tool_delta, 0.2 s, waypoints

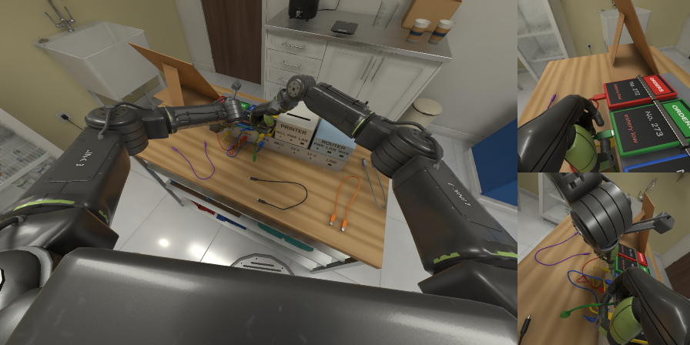R 3 463 479, -12 98 -15, -80 -1 60, 0, tips 18 38 106, 19 51 108, 7 46 62, -10 44 55, -22 42 50. L -144 520 585, 18 87 46, 96 -6 -28, 10, tips 17 -29 106, 18 -65 108, 7 -43 72, -10 -41 62, -22 -39 57. Base. Head 7 57. Camera 604, 0 84 54, 100 0 0

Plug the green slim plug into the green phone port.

R500500500t500510495i502491494m500500499r500500500l500500500 L496502502499501507501t500500500i500499500m500499502r500500502l500500502 B500500500
